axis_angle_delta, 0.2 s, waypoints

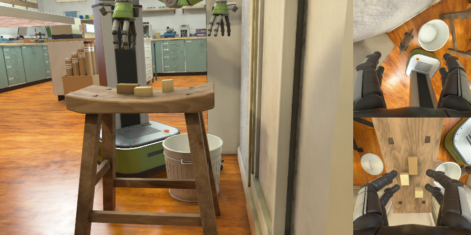R 574 -346 770, -4 -4 -100, -70 71 0, 60, tips 18 -38 147, 18 38 147, -18 38 147, -18 -38 147. L 431 293 813, -7 -2 -100, 28 -96 0, 126, tips 18 74 147, 18 -74 147, -18 -74 147, -18 74 147. Camera 1576 -891 778, -77 59 -24, 62 79 -4

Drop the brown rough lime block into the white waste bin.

right position: 0.0 0.0 -2.7; gripper: 6.0; index: 0.0 0.0 0.0; middle: 0.0 0.0 0.0; ring: 0.0 0.0 0.0
left position: 0.1 0.0 -2.6
